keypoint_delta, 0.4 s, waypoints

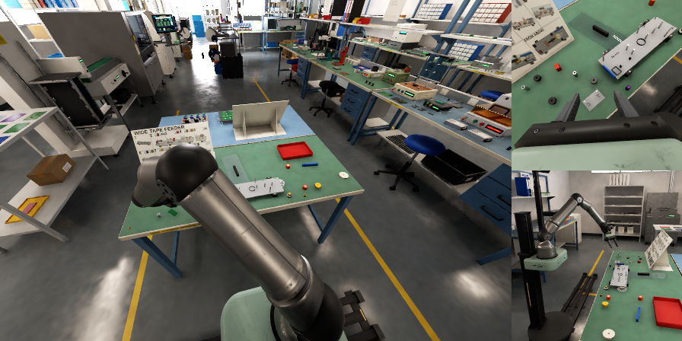R -296 610 471, 27 76 59, 91 0 -41, 64. Base. Camera 1566, 0 70 72, 100 0 0

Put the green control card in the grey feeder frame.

R364562487528480519520480503
